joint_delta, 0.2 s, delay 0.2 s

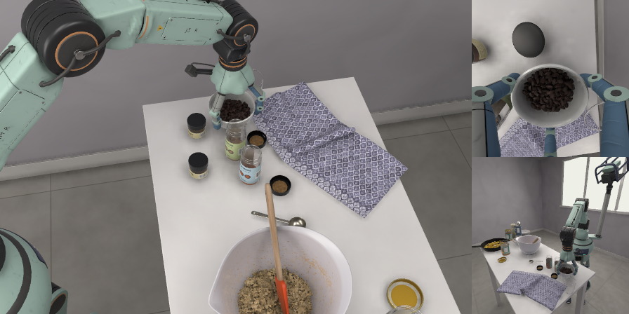R joints 21 41 70 3 62 -22, 564 -217 972, 0 0 -100, 100 0 0, 98, tips 0 -58 147, 48 28 147, -49 28 147. Torso joints 284. Camera -127 -660 1924, 49 30 -81, 55 -83 2

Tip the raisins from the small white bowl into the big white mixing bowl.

R503459449498593502485t500514500i479487497m521486497
